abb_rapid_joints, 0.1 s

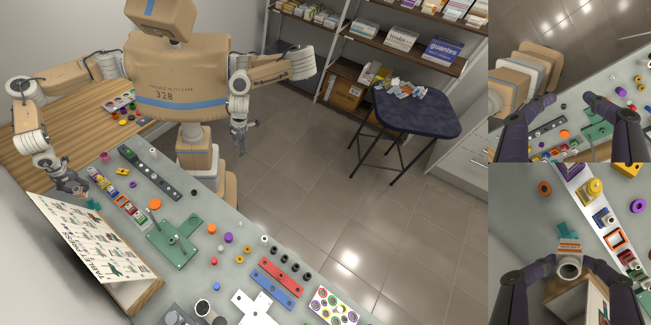R joints 94 54 -111 85 -72 4 20, 400 -433 146, 0 1 -100, -19 98 1, 31, tips 0 -25 146, 0 23 146. L joints 130 38 -113 135 -70 23 27, 286 244 302, 0 0 -100, 93 36 1, 37, tips 0 27 146, 0 -27 147. Torso joints 613. Base. Camera 944 227 1081, -60 4 -80, 2 100 4
T_ROB_R: MoveAbsJ [94.1,54.2,-110.6,84.8,-72.2,4.3,19.8], vmax, fine, tool0;
T_ROB_R: g_MoveTo 30.5;
T_ROB_R: Set_thumb [0.0,-24.5,145.5];
T_ROB_R: Set_index [0.0,22.6,146.1];
T_ROB_L: MoveAbsJ [129.6,37.6,-112.8,135.4,-70.0,22.7,27.0], vmax, fine, tool0;
T_ROB_L: g_MoveTo 37.3;
T_ROB_L: Set_thumb [0.0,27.2,146.0];
T_ROB_L: Set_index [0.0,-26.7,146.7];
Set_torso [613.1];
Set_base [0.0,0.0,0.0];

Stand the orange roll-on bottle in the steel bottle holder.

T_ROB_R: MoveAbsJ [94.8,47.1,-113.5,88.0,-70.4,7.4,12.3], vmax, fine, tool0;
T_ROB_R: g_MoveTo 15.8;
T_ROB_R: Set_thumb [0.0,-15.4,143.0];
T_ROB_R: Set_index [0.0,8.3,142.3];
T_ROB_L: MoveAbsJ [129.7,37.6,-112.7,135.5,-70.0,22.8,27.0], vmax, fine, tool0;
T_ROB_L: g_MoveTo 37.4;
T_ROB_L: Set_thumb [0.0,26.6,145.9];
T_ROB_L: Set_index [0.0,-26.7,146.6];
